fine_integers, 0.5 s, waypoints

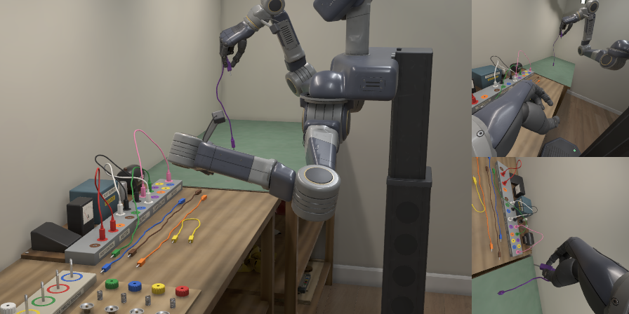R 457 -318 433, 27 -34 -90, 79 62 1, 1, tips 17 36 124, 16 57 125, 6 45 63, -10 43 56, -22 42 51. L 304 238 243, -56 -60 -57, -63 75 -17, 14, tips 15 -26 124, 15 -67 125, 7 -44 74, -10 -40 66, -21 -39 59. Base. Camera -116 1884 681, 24 -94 -24, -97 -24 0
45711,-31849,43323,11969,24464,-2620,74,1652,3560,12431,1590,5722,12524,648,4546,6266,-1002,4306,5567,-2202,4218,5069,30408,23845,24256,6716,-21290,5744,1397,1538,-2631,12442,1535,-6698,12514,668,-4360,7409,-978,-3984,6613,-2121,-3926,5944,0,0,0

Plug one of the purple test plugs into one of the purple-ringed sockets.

45788,-31490,43395,11961,24454,-2676,0,1736,4850,12002,1794,4400,12019,642,4462,6314,-1014,4332,5557,-2150,4175,5105,30466,24148,24169,6707,-21267,5776,1338,1572,-2658,12434,1526,-6716,12513,658,-4386,7348,-991,-3992,6557,-2059,-3926,5862,30,119,11
